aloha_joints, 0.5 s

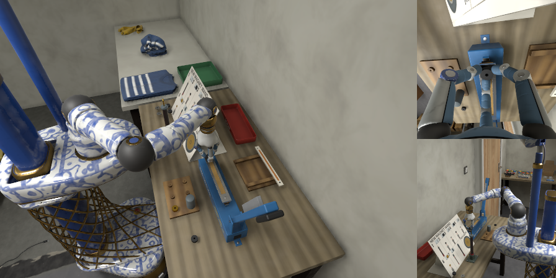R joints 66 85 83 110 -89 82 79, 486 -98 865, 0 -1 -100, 82 -57 1, 21, tips 0 -18 146, 16 10 146, -16 9 146. Torso joints 579. Base. Camera 294 -780 1642, 20 70 -69, 96 -30 -2
[1.148, 1.487, 1.445, 1.927, -1.546, 1.432, 1.377, 0.15, 0.000, -0.018, 0.146, 0.016, 0.010, 0.146, -0.016, 0.009, 0.146, 0.579, 0.000, 0.000, 0.000]

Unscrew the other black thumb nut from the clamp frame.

[1.154, 1.499, 1.458, 1.930, -1.549, 1.444, 0.412, 0.03, 0.000, -0.007, 0.141, 0.002, 0.000, 0.138, 0.001, 0.001, 0.137, 0.578, 0.000, 0.000, 0.000]
